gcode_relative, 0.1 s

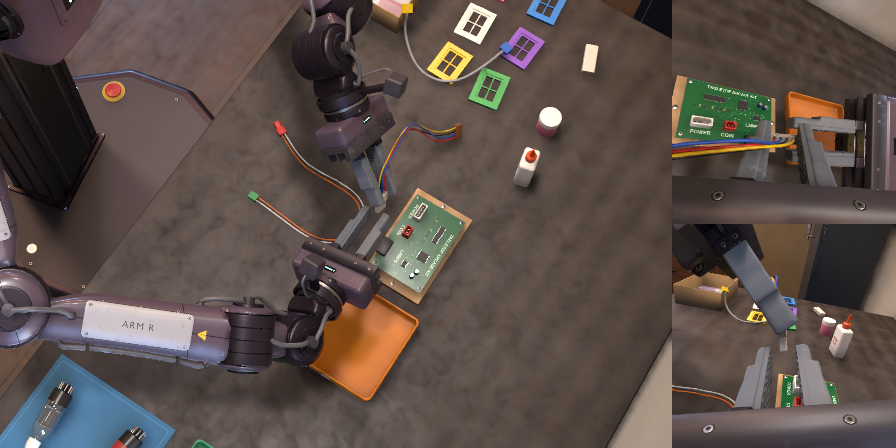R 592 -126 125, 18 97 -13, 95 -14 27, 20. L 590 -92 150, 61 -50 -62, -25 -86 45, 22. Camera 738 -666 1561, -12 34 -93, 93 37 1

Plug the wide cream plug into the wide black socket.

T1 G91 G1 X0.8 Y4.7 Z-0.9 A0.0 B0.0 C0.0 S19.4
T2 G91 G1 X0.0 Y0.0 Z0.0 A0.0 B0.0 C0.0 S0.0
